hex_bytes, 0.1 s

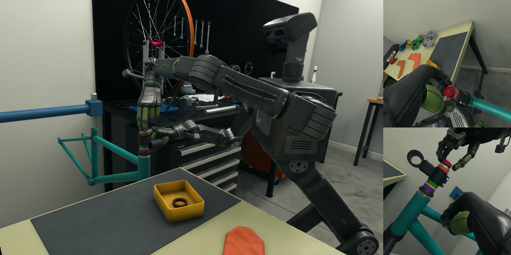R -156 396 984, -61 69 -38, -60 -72 -36, 0, tips 14 41 124, 21 51 126, 4 50 125, -12 51 122, -28 53 109. L -152 268 896, -1 100 0, 1 0 100, 32, tips 15 -24 124, 24 -70 125, 6 -71 125, -10 -40 66, -21 -39 60. Base. Camera 414, 2 28 96, 100 -6 0

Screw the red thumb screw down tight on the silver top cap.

800800800800800800FFF800800800800800800800800800800800800800800800800800800800800800B0F7FC7E7800800826800800826800800800800800800800800800800
